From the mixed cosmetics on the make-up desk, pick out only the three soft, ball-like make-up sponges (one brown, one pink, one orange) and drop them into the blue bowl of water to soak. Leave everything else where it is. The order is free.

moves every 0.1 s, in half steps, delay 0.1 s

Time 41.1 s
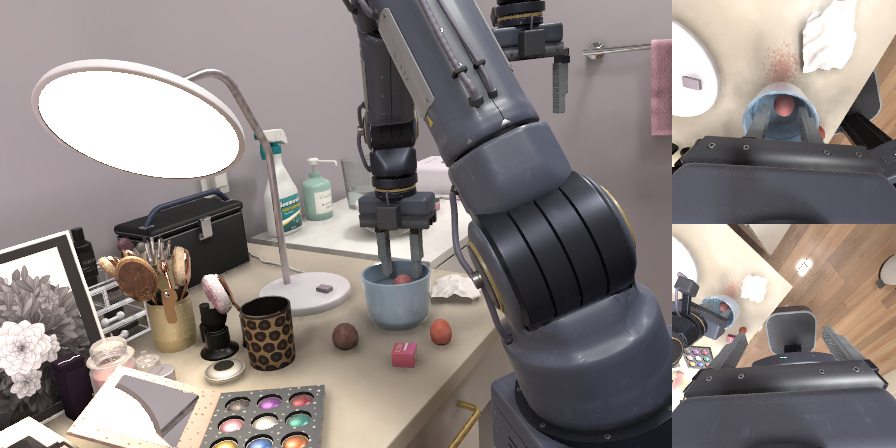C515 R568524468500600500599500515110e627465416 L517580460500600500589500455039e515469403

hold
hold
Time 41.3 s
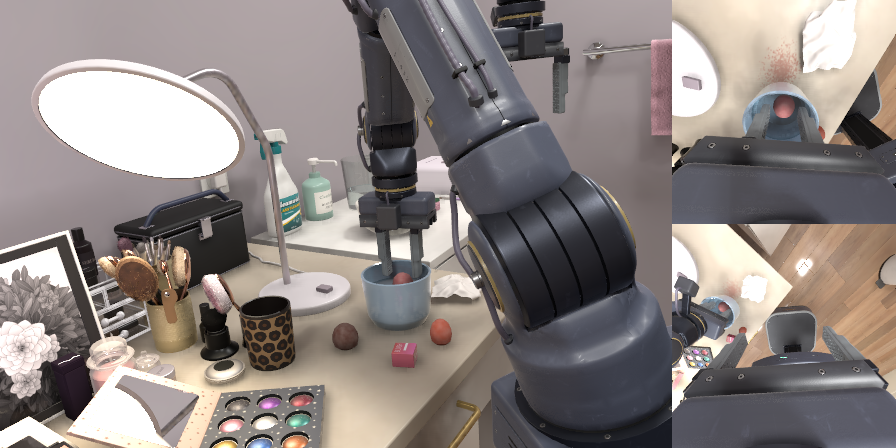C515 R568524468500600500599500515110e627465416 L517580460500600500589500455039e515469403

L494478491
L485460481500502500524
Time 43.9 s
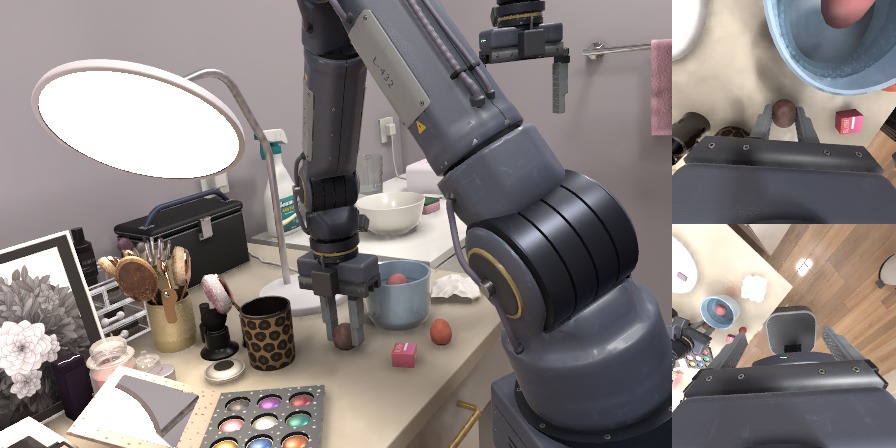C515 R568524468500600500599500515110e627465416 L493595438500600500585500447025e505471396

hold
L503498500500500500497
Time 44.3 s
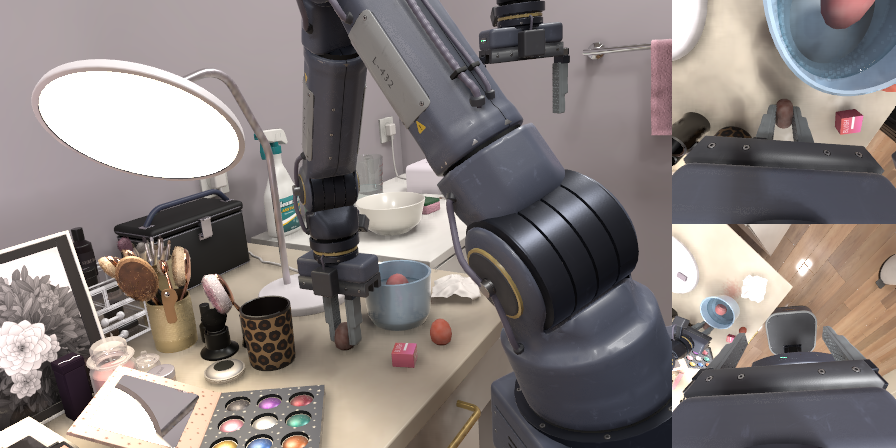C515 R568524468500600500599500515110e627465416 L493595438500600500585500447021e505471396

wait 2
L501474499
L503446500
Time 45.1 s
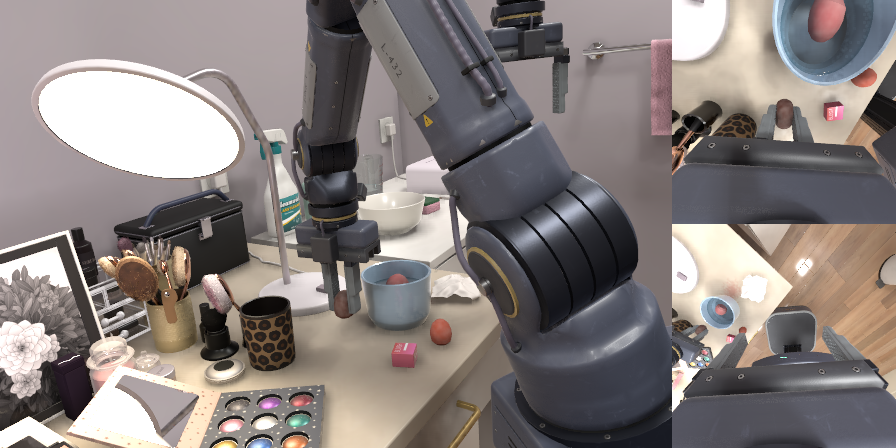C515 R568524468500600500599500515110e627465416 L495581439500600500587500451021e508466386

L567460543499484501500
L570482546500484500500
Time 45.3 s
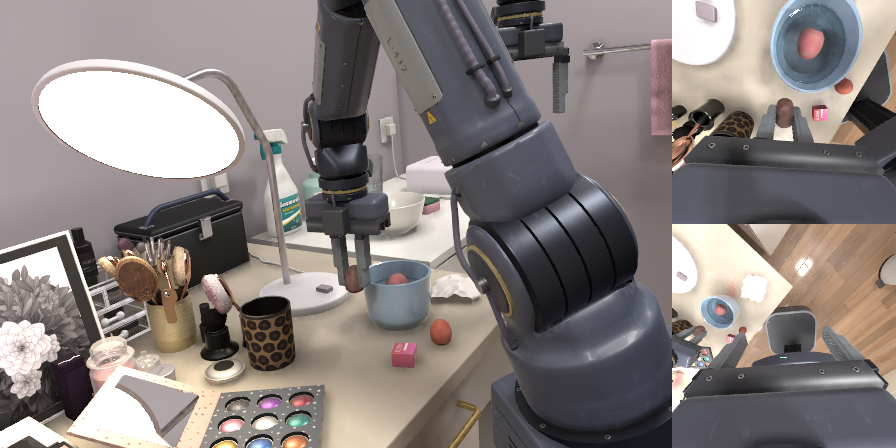C515 R568524468500600500599500515110e627465416 L500573443500600500590500456021e510464383

L560500539500484500500
L545506526500486500500
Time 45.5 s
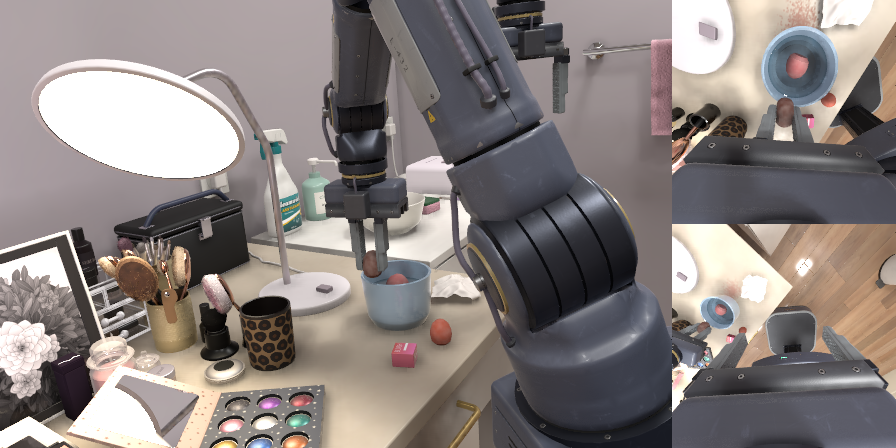C515 R568524468500600500599500515110e627465416 L507571448500600500592500461021e512464386

L525504514
hold
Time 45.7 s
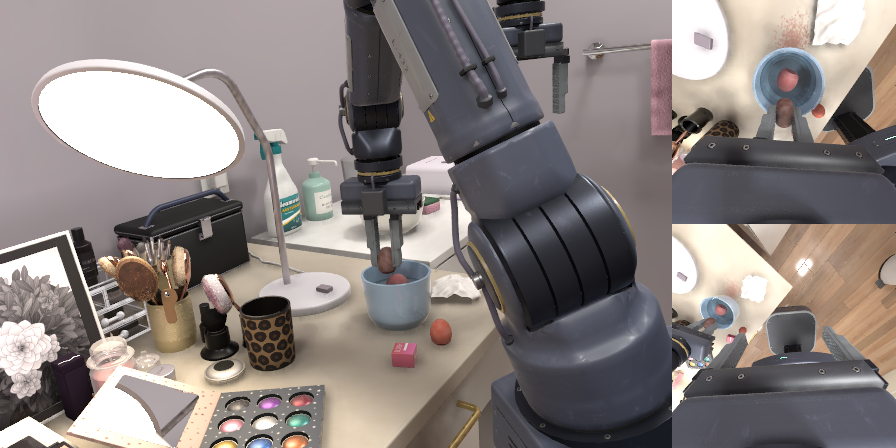C515 R568524468500600500599500515110e627465416 L512572451500600500594500466021e513464389

hold
hold
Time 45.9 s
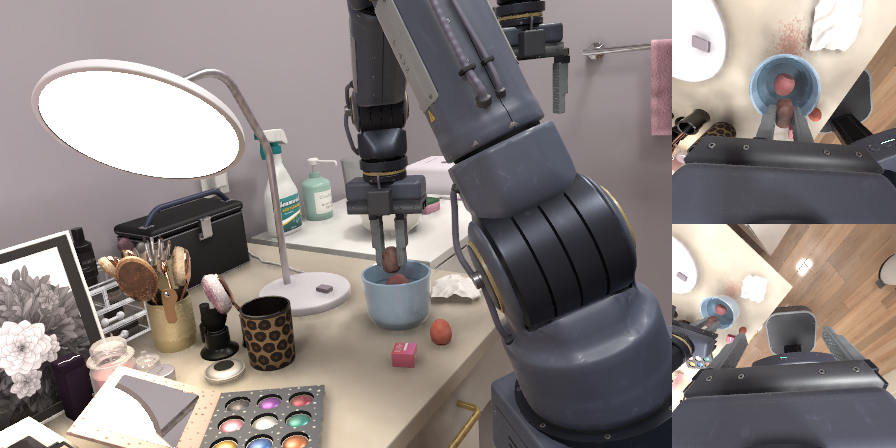C515 R568524468500600500599500515110e627465416 L513572452500600500594500467021e514465390

hold
L500518497
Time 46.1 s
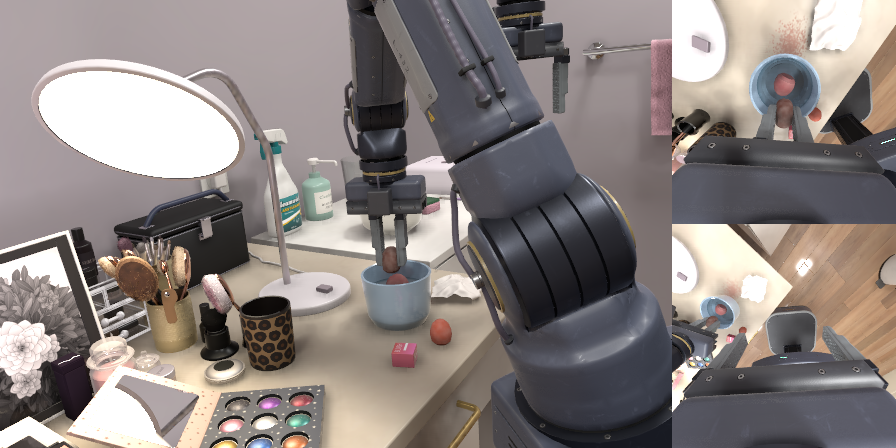C515 R568524468500600500599500515110e627465416 L513572452500600500594500467021e514465390

L500538497500500500521
L500544497
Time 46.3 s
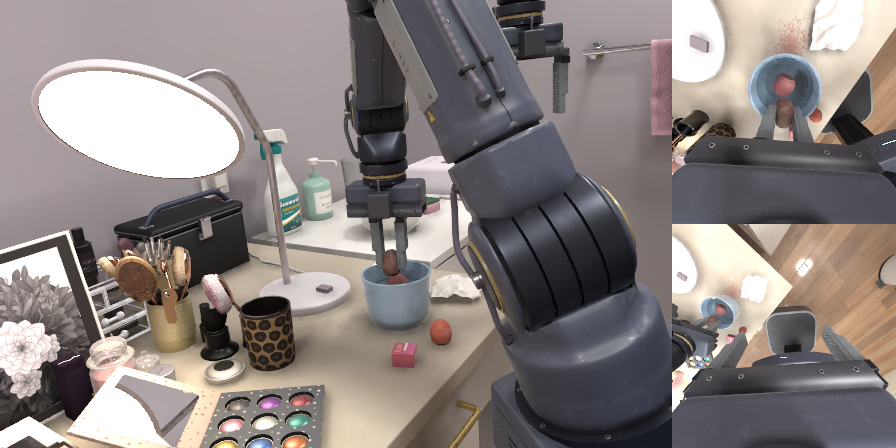C515 R568524468500600500599500515110e627465416 L513575451500600500594500467021e513465391

L500532497
L501518496
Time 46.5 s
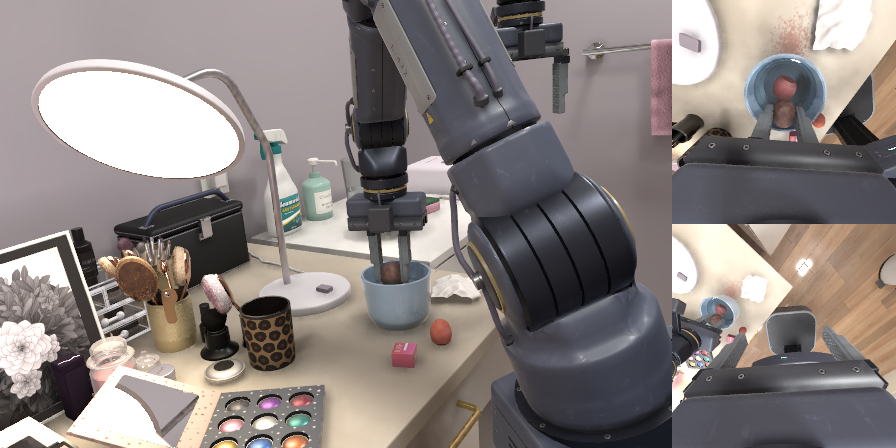C515 R568524468500600500599500515110e627465416 L513579451500600500594500467037e513466394

hold
hold
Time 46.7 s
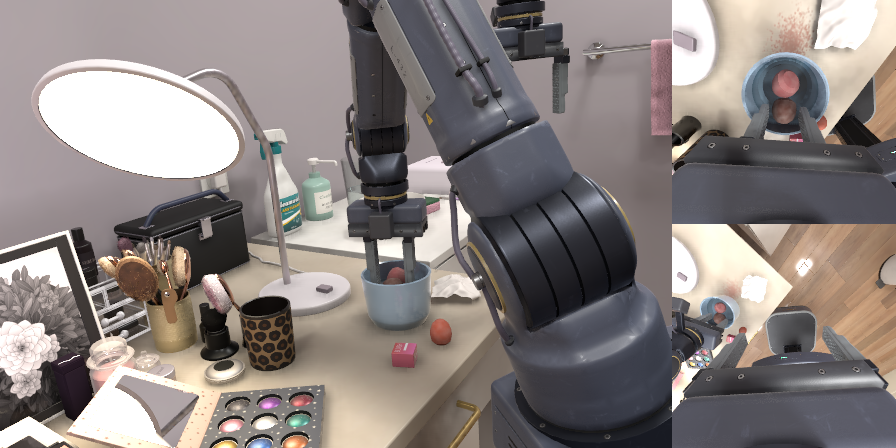C515 R568524468500600500599500515110e627465416 L513581451500600500594500467042e513467396

hold
hold
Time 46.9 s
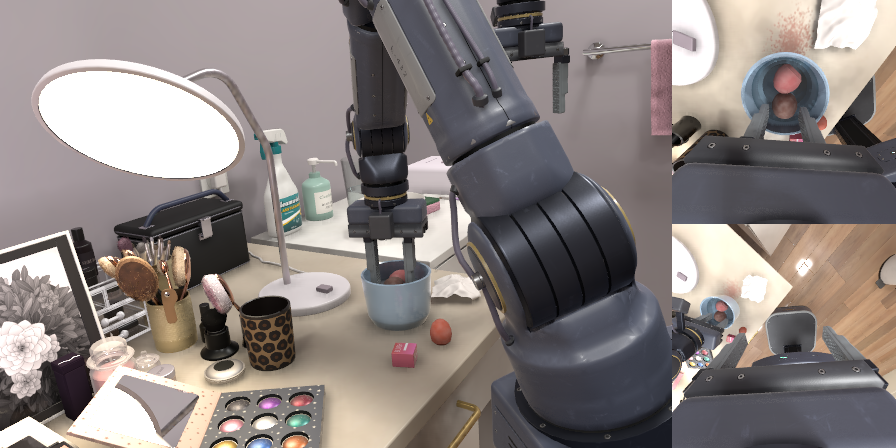C515 R568524468500600500599500515110e627465416 L513581451500600500594500467042e513467396

hold
hold
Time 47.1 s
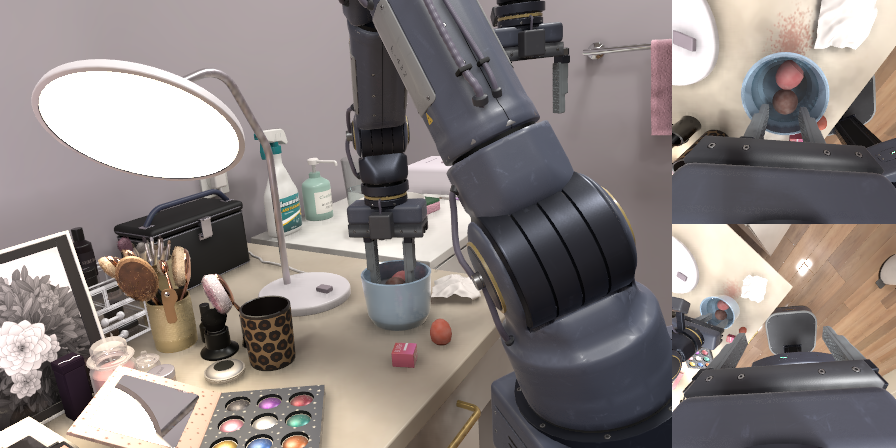C515 R568524468500600500599500515110e627465416 L513581451500600500594500467042e513467396

L503466497500498500500
L509436492500494500513
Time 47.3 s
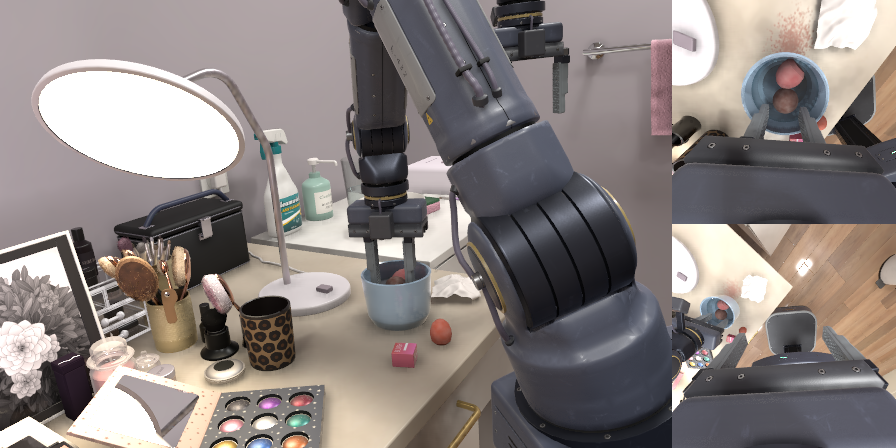C515 R568524468500600500599500515110e627465416 L513580451500600500594500467042e513467396

L530430465501488501500
L553450437500484500500
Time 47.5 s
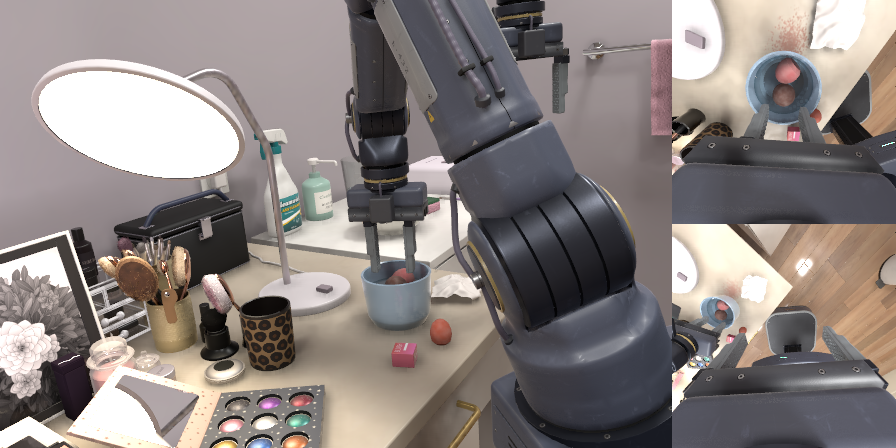C515 R568524468500600500599500515110e627465416 L514573450500600500595500470042e514465391

L563496424500482500500
L557540430500482500500
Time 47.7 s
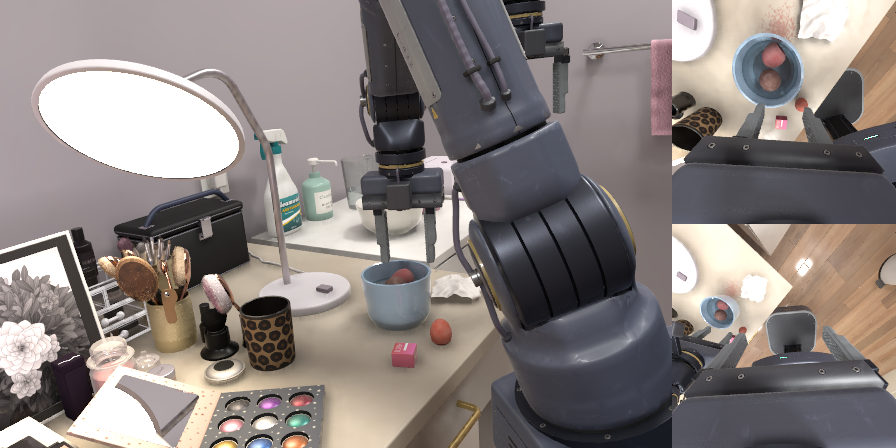C515 R568524468500600500599500515110e627465416 L520568443500600500597500476055e514462382

L539560454500482500500
L520558478500484500500
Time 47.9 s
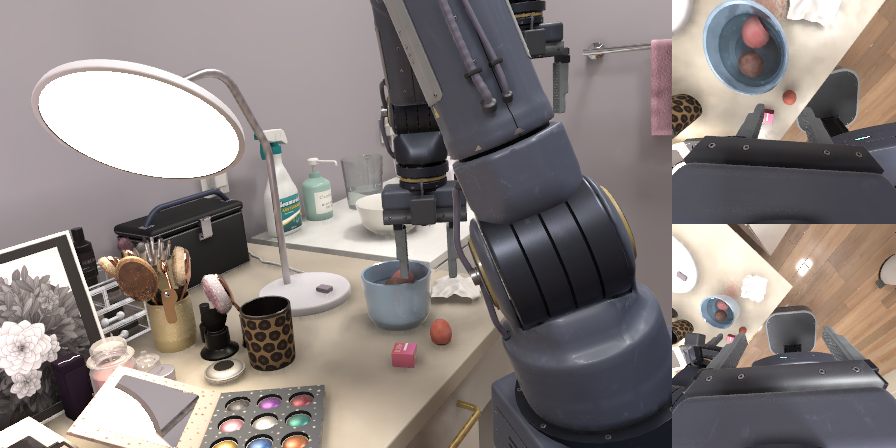C515 R568524468500600500599500515110e627465416 L526574436500600500598500482055e515462379

L507536490499490499500
L503512494
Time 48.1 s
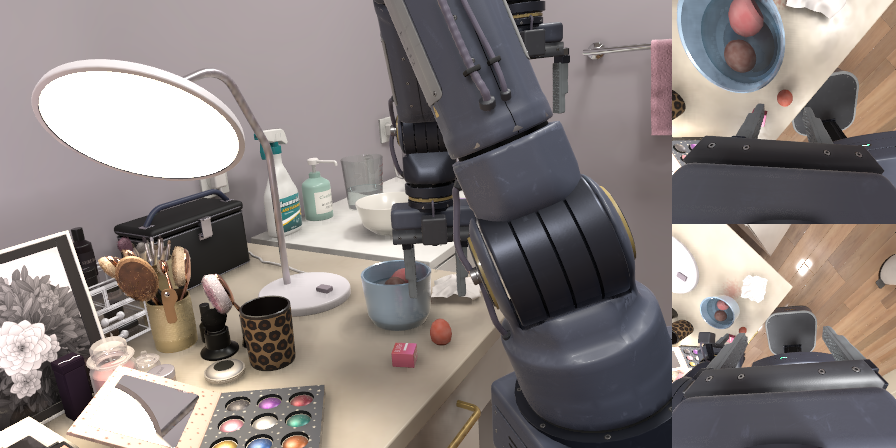C515 R568524468500600500599500515110e627465416 L527580434500600500599500488055e516462383

hold
hold
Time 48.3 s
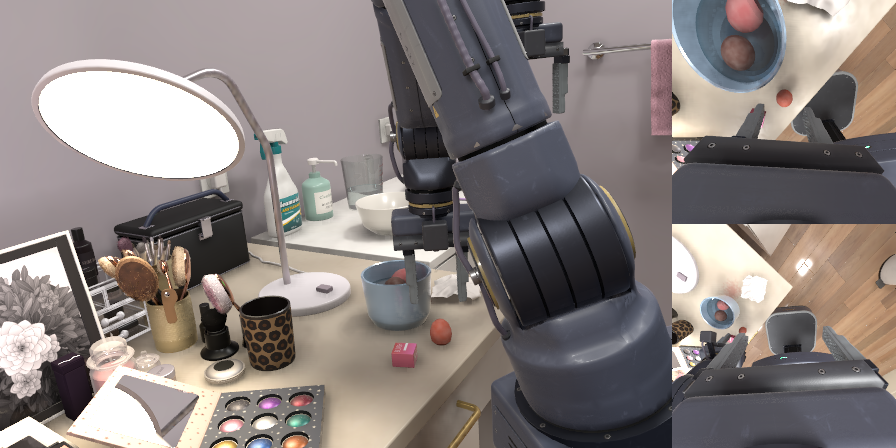C515 R568524468500600500599500515110e627465416 L527581434500600500599500489055e516462385

hold
L503522500
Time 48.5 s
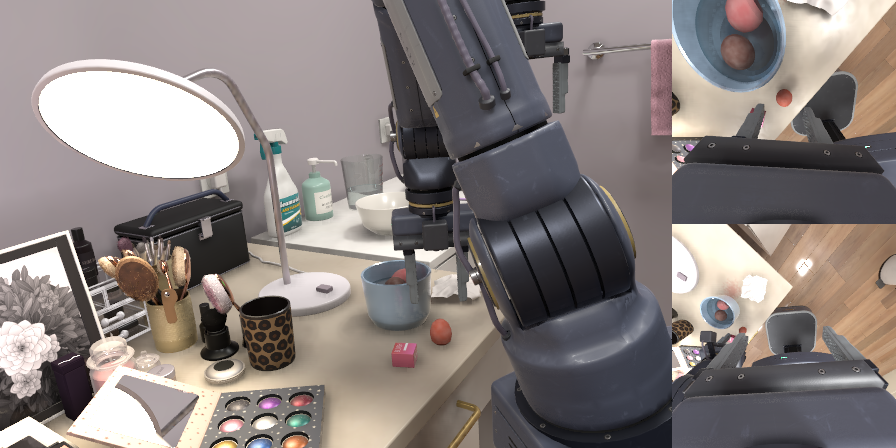C515 R568524468500600500599500515110e627465416 L527581434500600500599500488055e516462384

L503546500
L501556499
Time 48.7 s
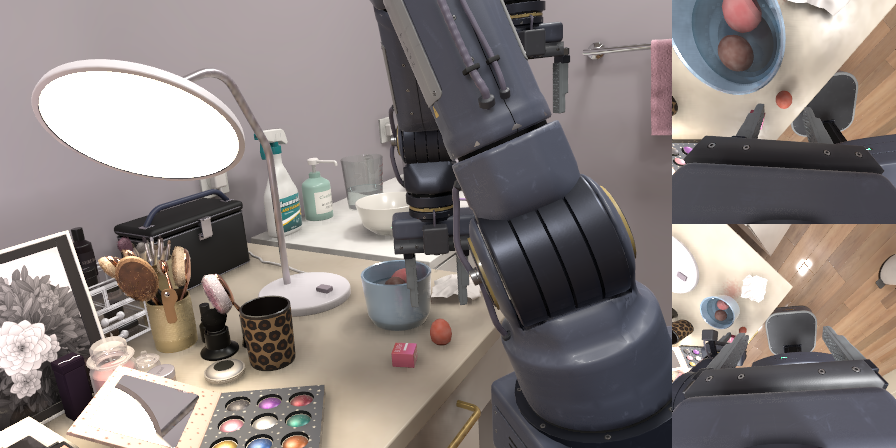C515 R568524468500600500599500515110e627465416 L527584434500600500599500488055e516463386

L501550499501500501482
L500542497
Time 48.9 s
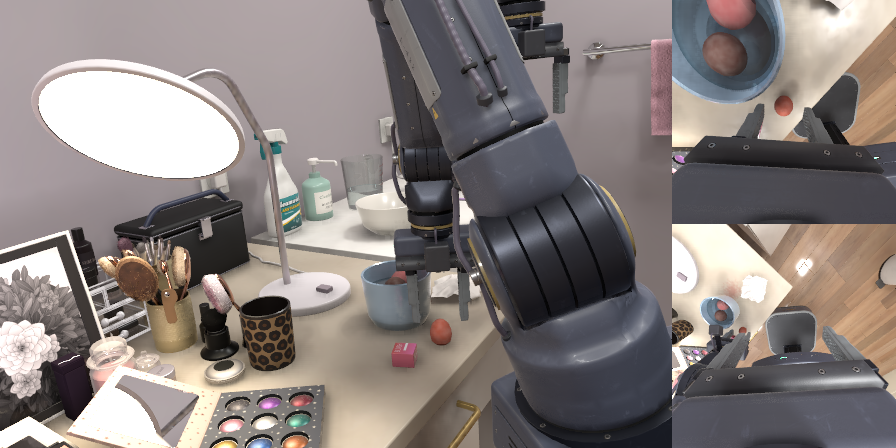C515 R568524468500600500599500515110e627465416 L527590434500600500599500488055e517464393

L501530499
L501514499
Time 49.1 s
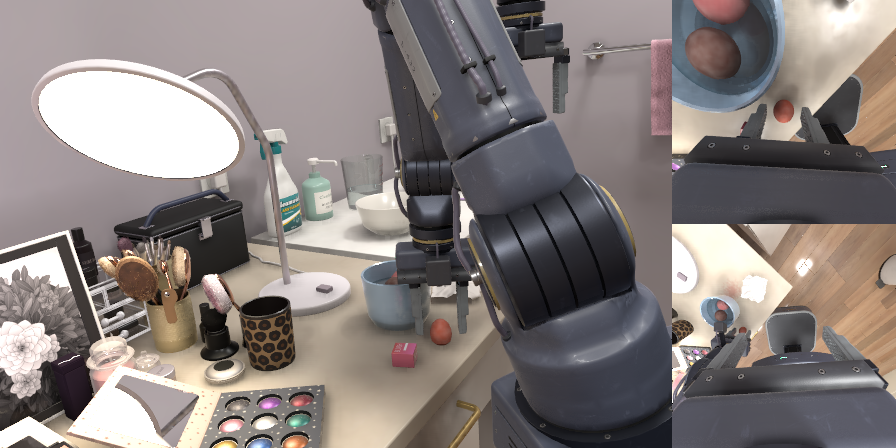C515 R568524468500600500599500515110e627465416 L527594434500600500599500488041e518466398

L501504499
hold
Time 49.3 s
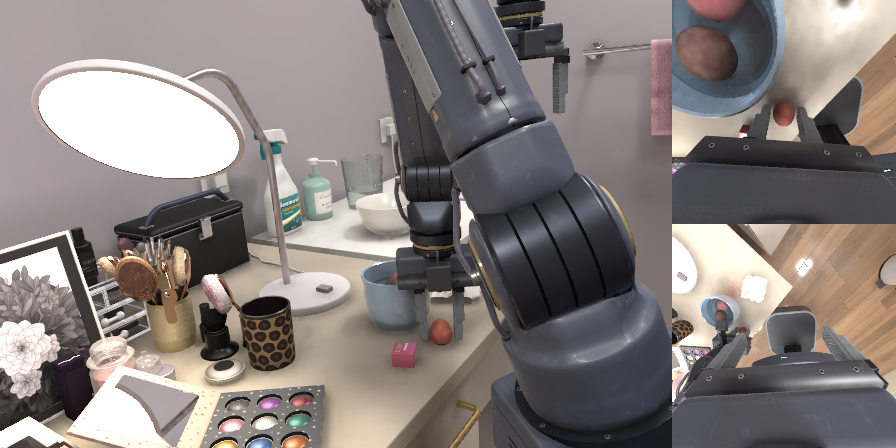C515 R568524468500600500599500515110e627465416 L527595434500600500599500488037e518467400

L501498499500500500480
hold
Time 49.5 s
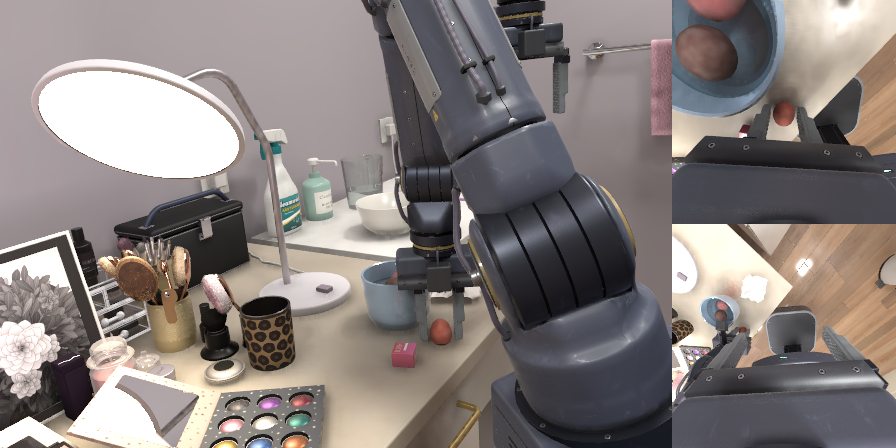C515 R568524468500600500599500515110e627465416 L527595434500600500599500488031e518467400

hold
hold
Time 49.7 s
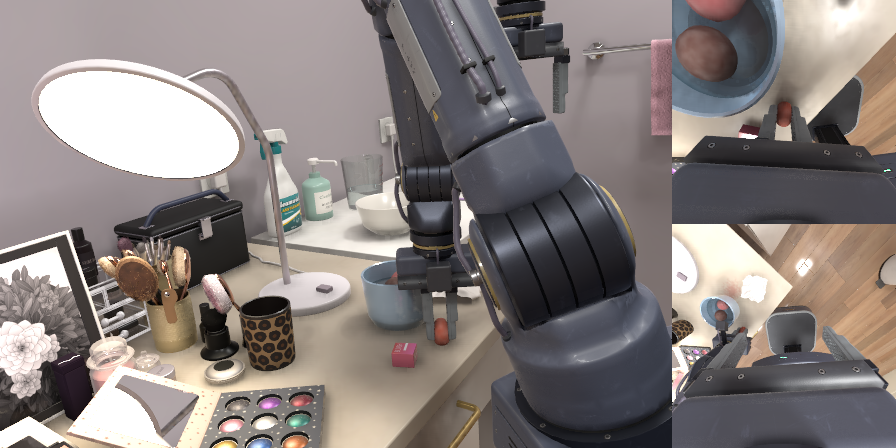C515 R568524468500600500599500515110e627465416 L527595434500600500599500488018e518467400

hold
hold
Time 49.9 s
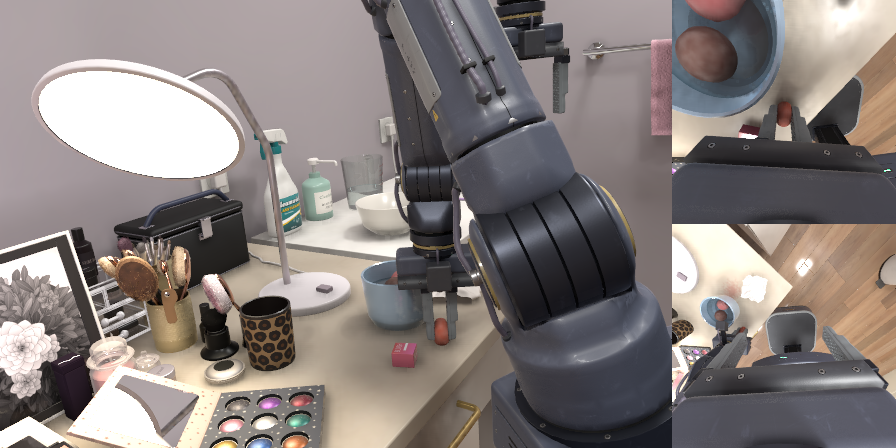C515 R568524468500600500599500515110e627465416 L527595434500600500599500488018e518467400

L501474499
L500446500
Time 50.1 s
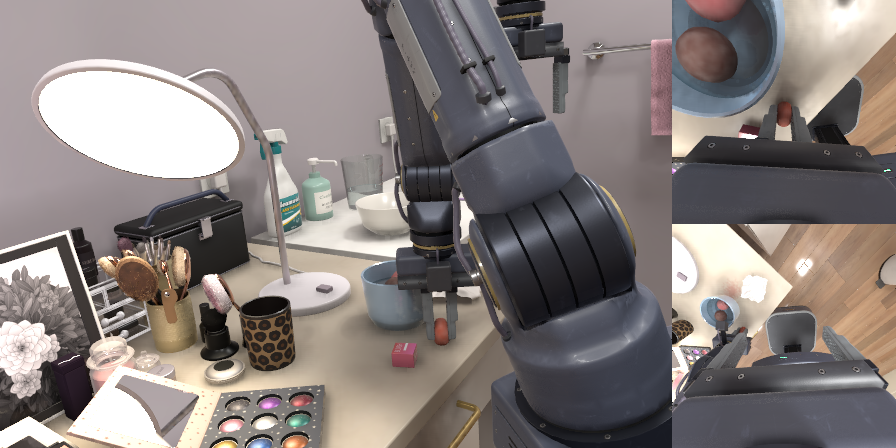C515 R568524468500600500599500515110e627465416 L527595434500600500599500488018e518467400

L499418501
L496408507
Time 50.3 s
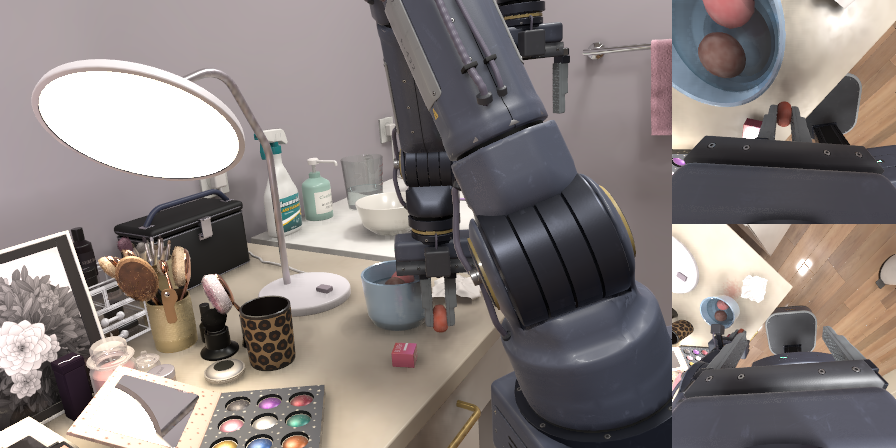C515 R568524468500600500599500515110e627465416 L527588434500600500599500488018e517465394

L487414530
L475428555
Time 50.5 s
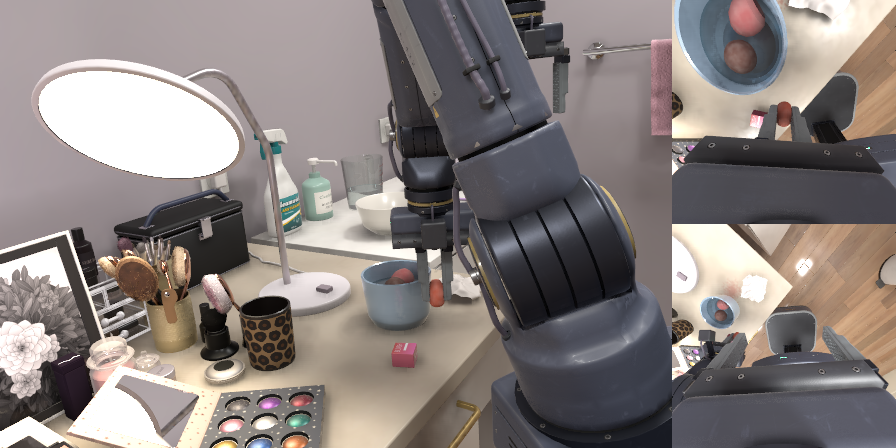C515 R568524468500600500599500515110e627465416 L526578436500600500599500488018e516462385

L468460570
L465488573
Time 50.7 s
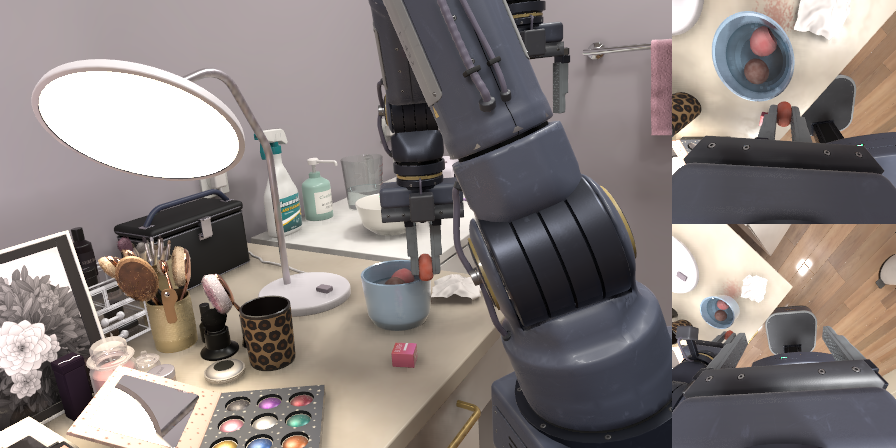C515 R568524468500600500599500515110e627465416 L523571442500600500599500488018e515462382

L469504563
L478508546
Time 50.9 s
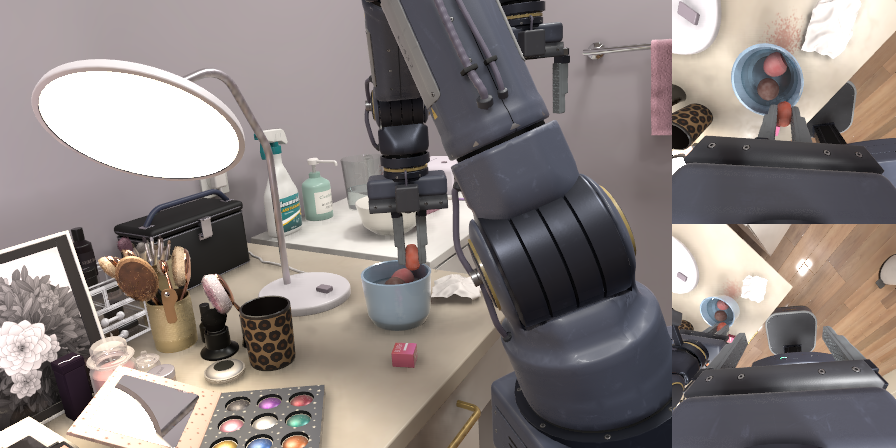C515 R568524468500600500599500515110e627465416 L520571450500600500599500488018e515463387

L490506524
hold
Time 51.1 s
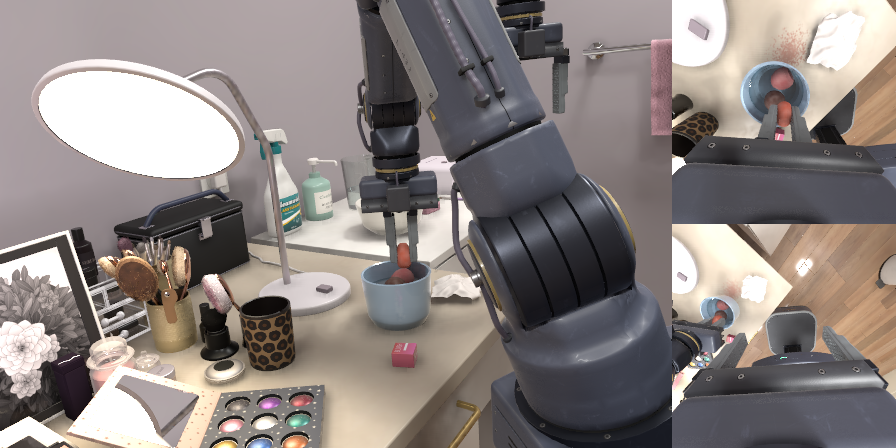C515 R568524468500600500599500515110e627465416 L518572454500600500599500488018e515465392

hold
hold
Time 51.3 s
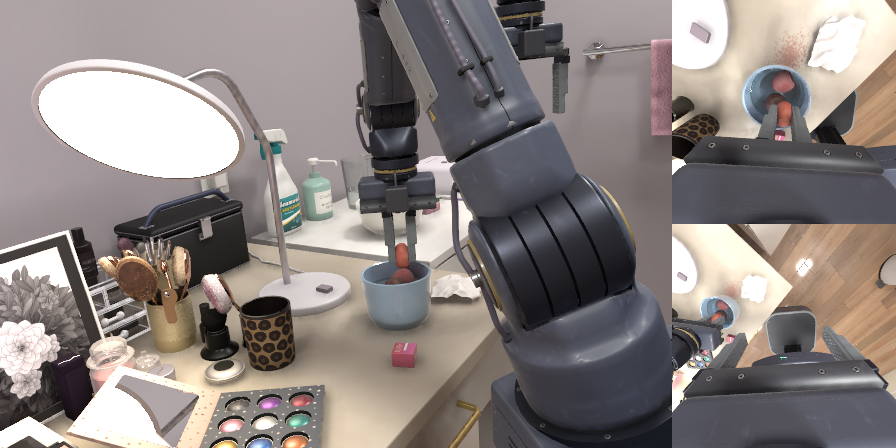C515 R568524468500600500599500515110e627465416 L517572455500600500599500488018e515465393

hold
hold
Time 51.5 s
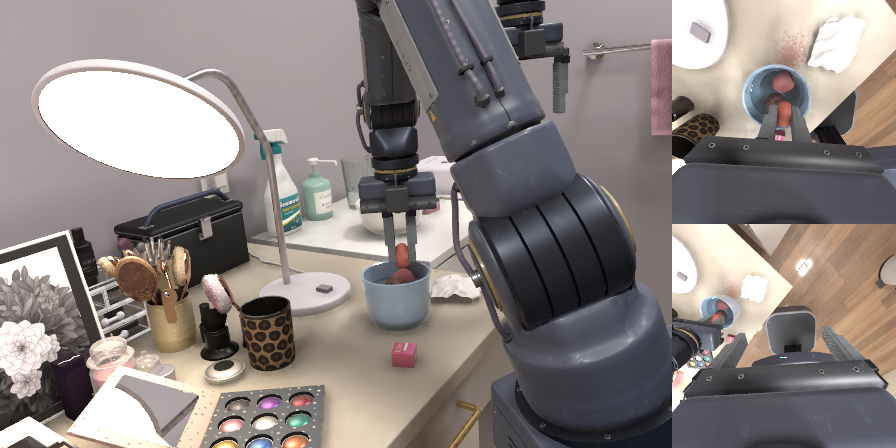C515 R568524468500600500599500515110e627465416 L517572455500600500599500488018e515465393

L503518500
L504536501500500500518
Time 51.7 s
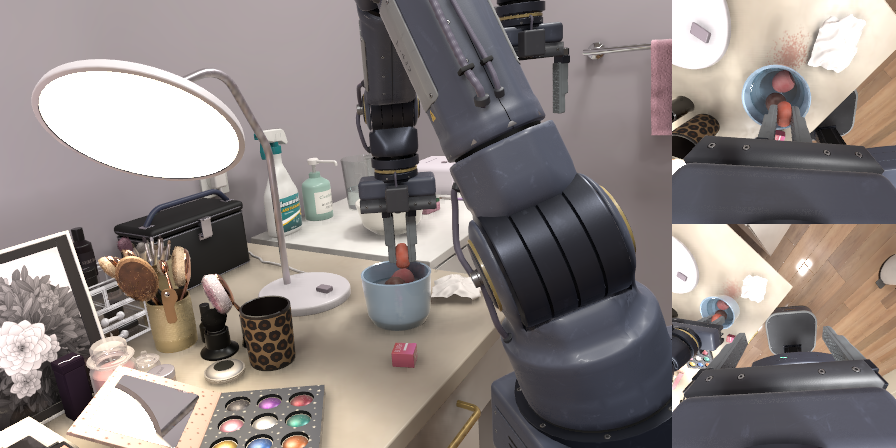C515 R568524468500600500599500515110e627465416 L518572455500600500599500488018e515465393

L504542501
L503532500
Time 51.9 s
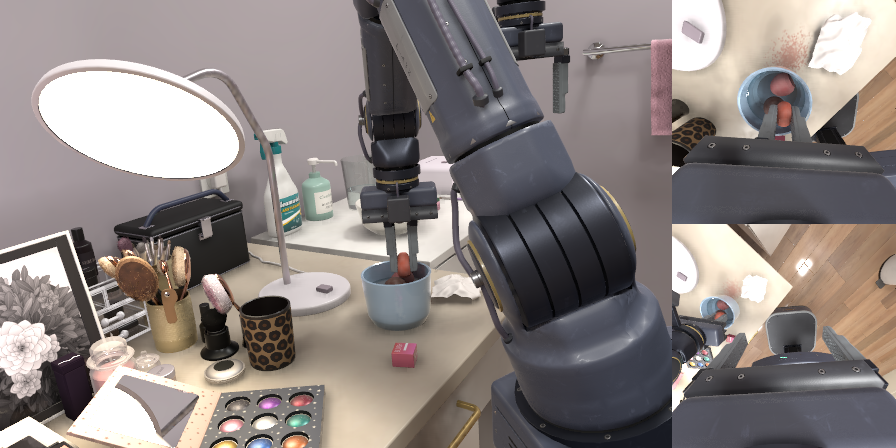C515 R568524468500600500599500515110e627465416 L518577455500600500599500488018e515466396

L501518499
hold
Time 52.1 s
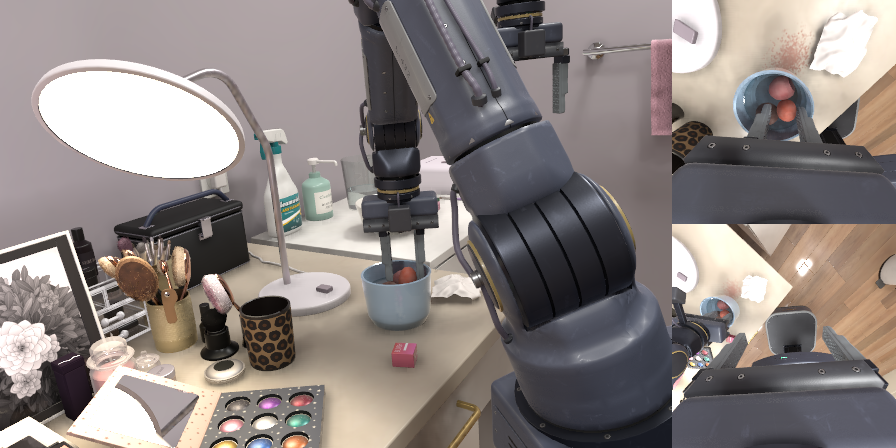C515 R568524468500600500599500515110e627465416 L518580455500600500599500488036e515467399

hold
hold
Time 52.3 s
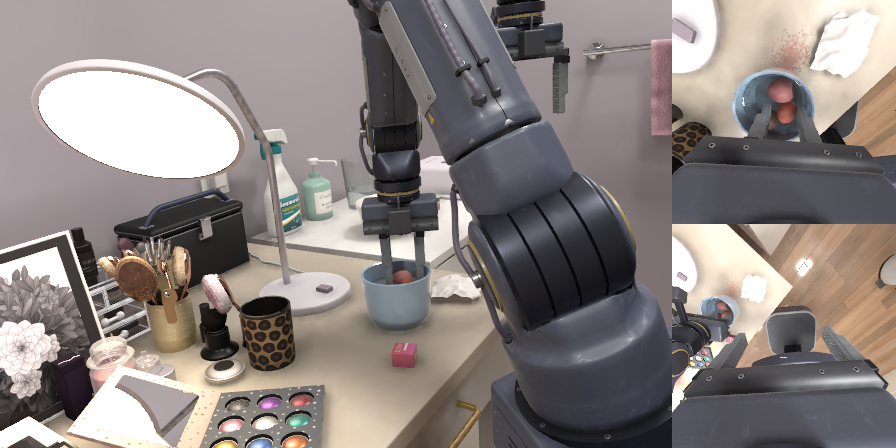C515 R568524468500600500599500515110e627465416 L518581455500600500599500488036e515467399

hold
hold
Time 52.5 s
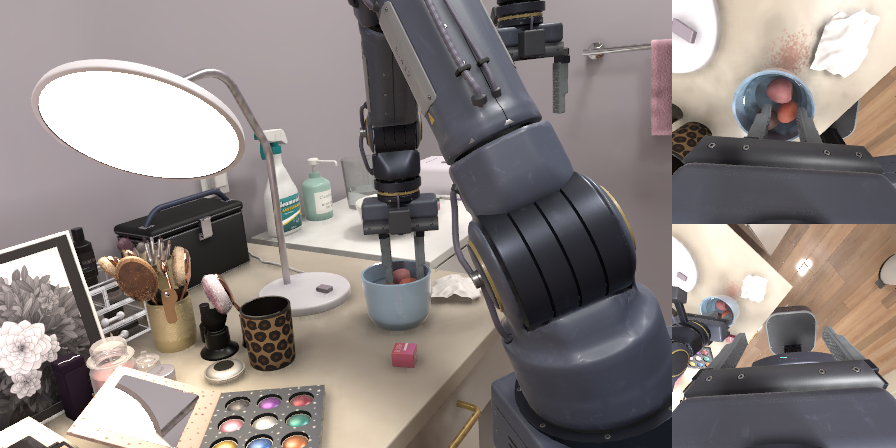C515 R568524468500600500599500515110e627465416 L518581455500600500599500488036e515467399

L503474497
L504448493500500500540
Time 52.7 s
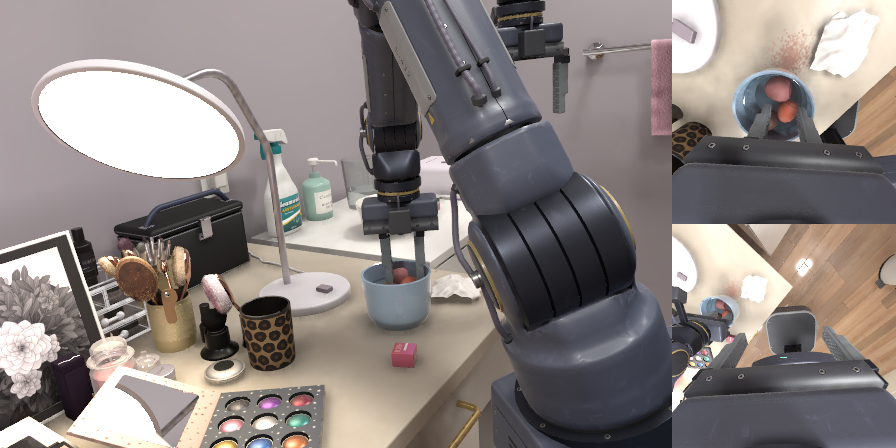C515 R568524468500600500599500515110e627465416 L518580455500600500599500488036e515467399

L506422486500500500540
L506410477500500500540
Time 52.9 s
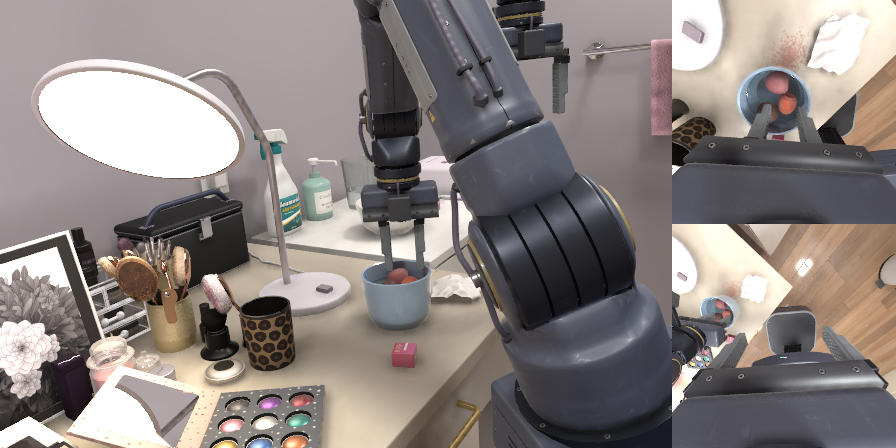C515 R568524468500600500599500515110e627465416 L518574454500600500599500488036e515466395

L509408472500500500540
L512420469500500500540
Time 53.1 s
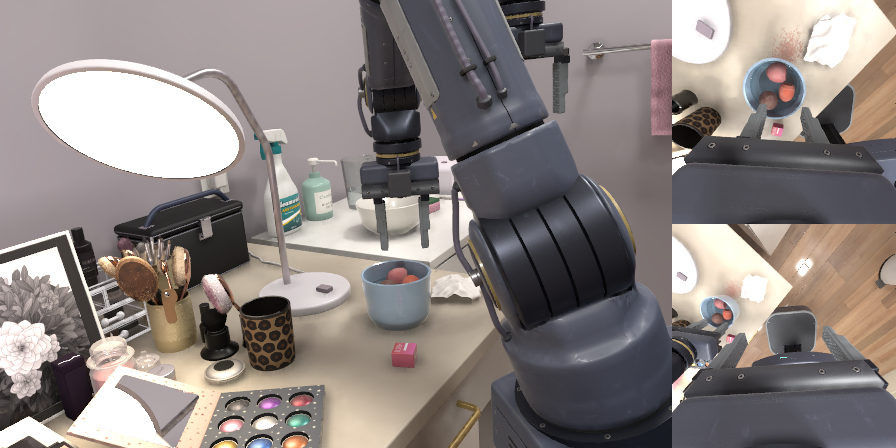C515 R568524468500600500599500515110e627465416 L519564452500600500599500488056e515463388

L510438473500500500540
L506458477499500501534
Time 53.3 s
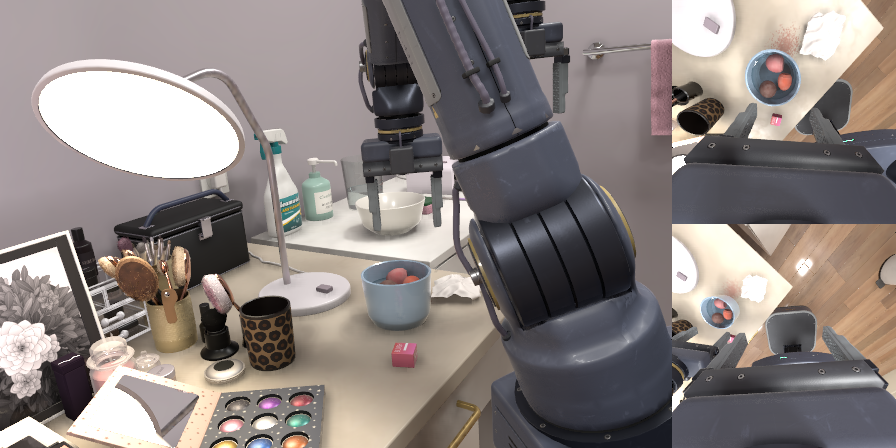C515 R568524468500600500599500515110e627465416 L520556449500600501599500488077e515462380

L504478487
L503492494
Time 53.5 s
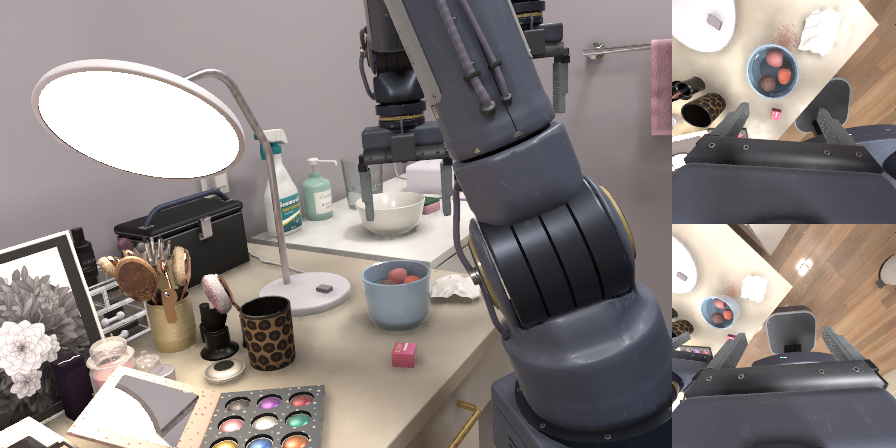C515 R568524468500600500599500515110e627465416 L520552447500600500599500488106e515461376

hold
hold
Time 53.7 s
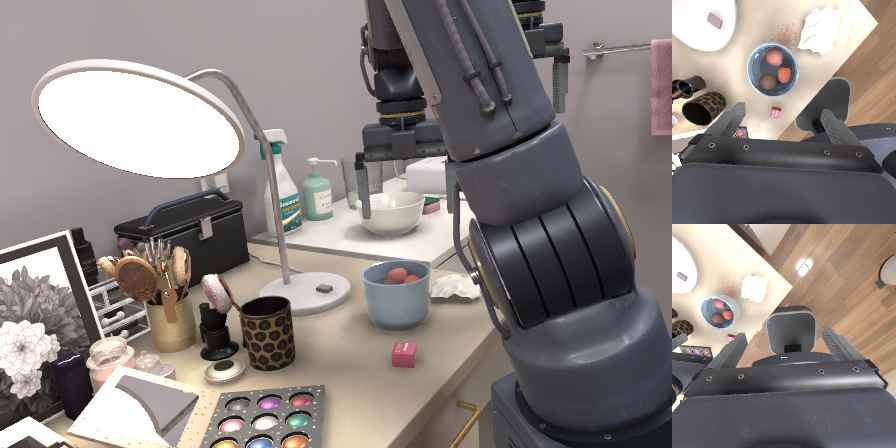C515 R568524468500600500599500515110e627465416 L520552447500600500599500488110e514461376

hold
hold
